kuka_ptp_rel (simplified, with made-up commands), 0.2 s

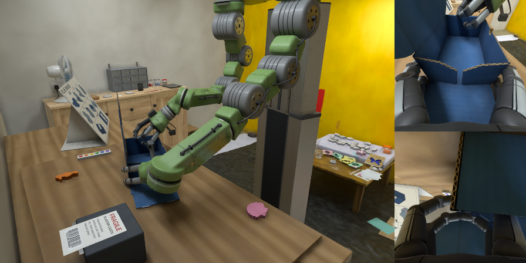R joints -26 -39 64 72 -16 -65 -36, 552 -96 73, 78 -14 -61, 8 99 -12, 7, tips 18 -12 131, 18 11 128, -18 5 131, -18 -6 130. L joints 16 24 32 15 102 -121 17, 558 108 41, -5 -91 -42, -100 5 0, 126, tips 18 78 144, 18 -78 145, -18 -78 144, -18 78 145. Torso joints 769. Base. Camera 719 849 442, -39 -86 -34, -91 42 -2

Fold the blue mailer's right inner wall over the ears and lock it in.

R: PTP_REL {A1 0.15, A2 -0.52, A3 0.37, A4 0.52, A5 0.59, A6 -0.10, A7 -0.35}
R: GRIP(0.0)
R: SET_index({index_x 0.0, index_y -1.0, index_z 1.3})
L: PTP_REL {A1 0.05, A2 -0.17, A3 0.17, A4 0.03, A5 0.05, A6 -0.07, A7 0.01}
L: GRIP(125.0)
